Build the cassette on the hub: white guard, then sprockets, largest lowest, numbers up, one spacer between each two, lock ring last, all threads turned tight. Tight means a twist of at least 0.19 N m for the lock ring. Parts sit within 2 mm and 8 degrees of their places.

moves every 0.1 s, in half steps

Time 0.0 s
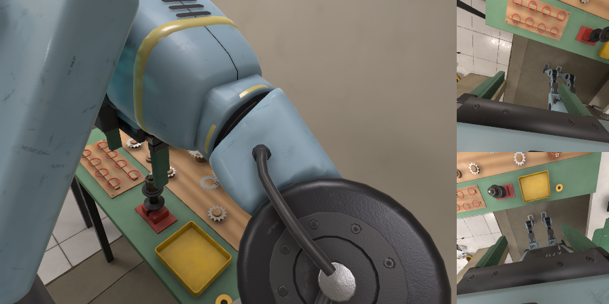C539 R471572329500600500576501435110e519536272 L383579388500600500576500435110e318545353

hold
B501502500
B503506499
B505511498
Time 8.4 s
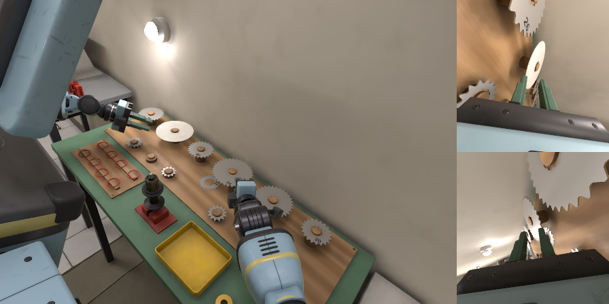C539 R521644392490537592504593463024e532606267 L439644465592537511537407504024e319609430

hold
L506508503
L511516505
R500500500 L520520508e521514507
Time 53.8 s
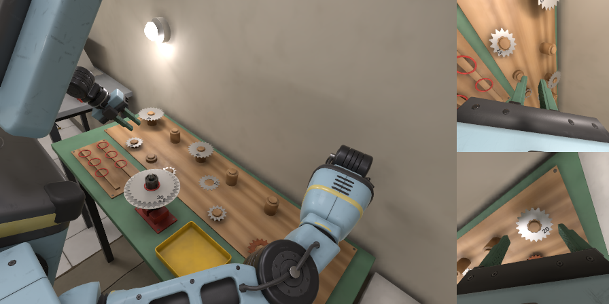C539 R576643359499600500545501411099e528597299 L432631445559578521576437518024e320593434

L455516598508490472500
L455518598508490472500
L457516597508490472500
L455516596507490473500
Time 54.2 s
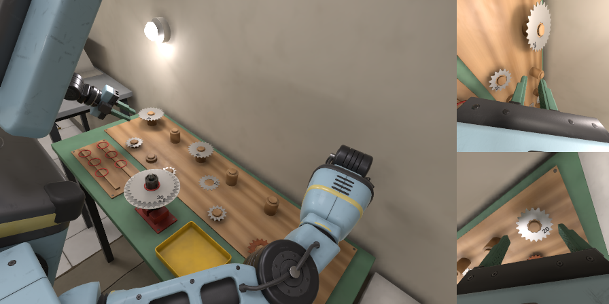C539 R576643359499600500545501411099e528597299 L421635469574560531557420519024e309593426

L458518593507492473500
L470522577508492474500
L484528560508492477500
L497528541505492483500
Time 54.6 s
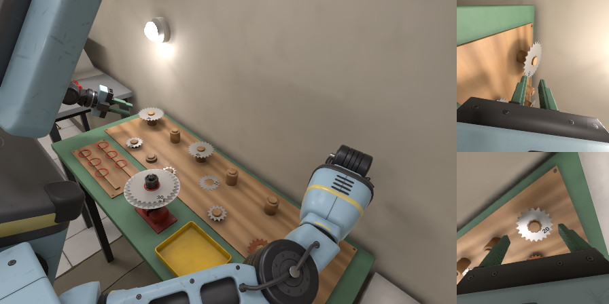C539 R576643359500600500545500411099e528597299 L415640486581544538540410517024e308594426

L505526527504494487500
L506518511503496491500
hold
hold
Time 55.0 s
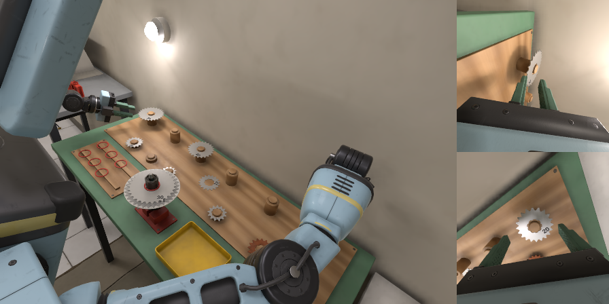C539 R576643359499600500545500411099e528597299 L416644489583537542533407517024e310596427

hold
L504508504
L510514507
L517518511
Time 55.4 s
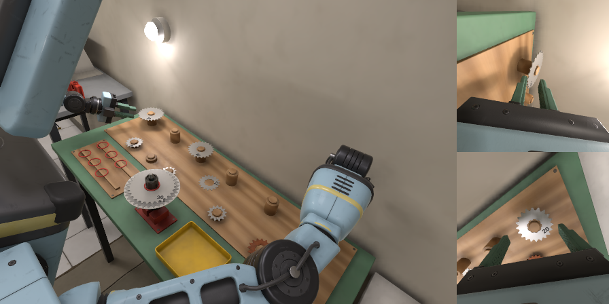C539 R576643359499600500545500411099e528597299 L417646490583538542534407517024e311597428

L521518512
L523516514
L523512514
L519510512
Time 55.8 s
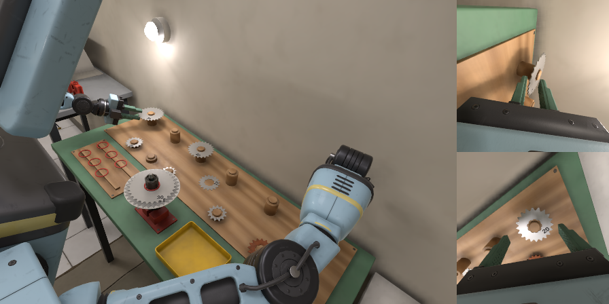C539 R576643359499600500545500411099e528597299 L422649493583538542534407517024e316601430

L514508508
hold
hold
L499500501500500500476
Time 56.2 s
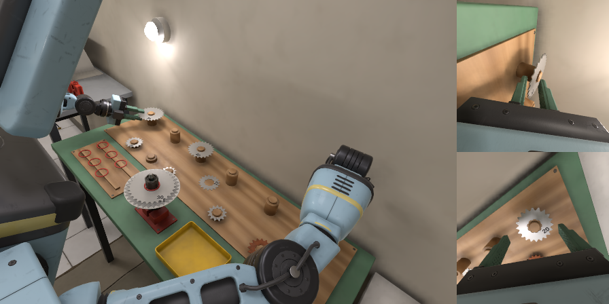C539 R576643359499600500545500411099e528597299 L424650494583538542534407517023e318602431

hold
L500500500
L499502499499500501500
hold
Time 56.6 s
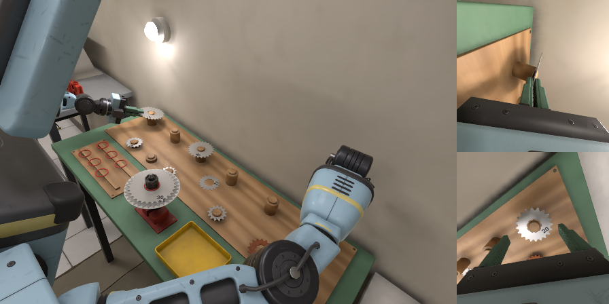C539 R576643359499600500545501411099e528597299 L424648494583535542532406516004e318602431

hold
hold
L496512499
L496504499
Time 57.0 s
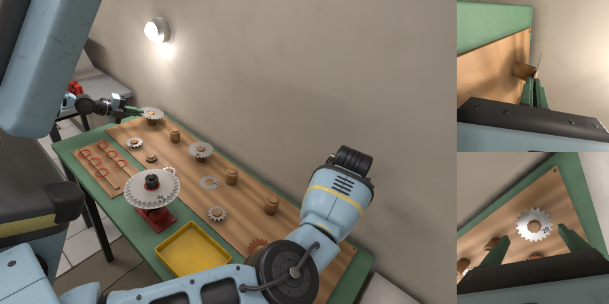C539 R576643359499600500545501411099e528597299 L424647494584535543531406516003e317602431

L499490499
L499476499
L499458496
L503438494499502501500
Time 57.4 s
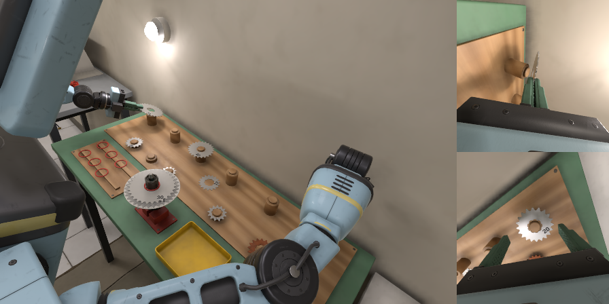C539 R576643359500600500545500411099e528597299 L424640494583538542534407517001e316599431

L511442477499510499500
L519458457499518496500
L524472440498524493500
L524482429498528493500
